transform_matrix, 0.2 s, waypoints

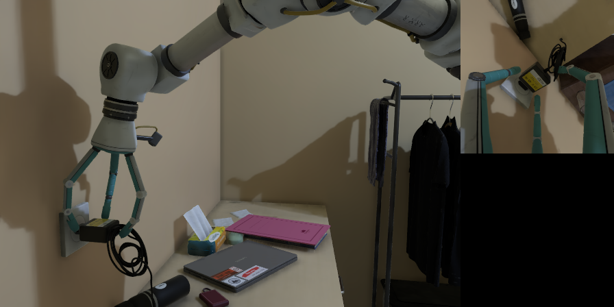R 624 -600 284, 14 -15 -98, 46 88 -7, 82, tips 0 -48 199, 41 24 199, -41 24 199. Base. Camera 862 120 509, -59 -79 -13, -80 60 0
matrix: -0.876 0.461 0.142 0.624 0.441 0.885 -0.150 -0.600 -0.195 -0.069 -0.978 0.284; gripper: 0.082; thumb: 0.000 -0.048 0.199; index: 0.041 0.024 0.199; middle: -0.041 0.024 0.199
base: 0.000 0.000 0.000

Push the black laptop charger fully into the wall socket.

matrix: -0.876 0.462 0.141 0.613 0.442 0.884 -0.150 -0.588 -0.194 -0.069 -0.979 0.304; gripper: 0.083; index: 0.042 0.024 0.199
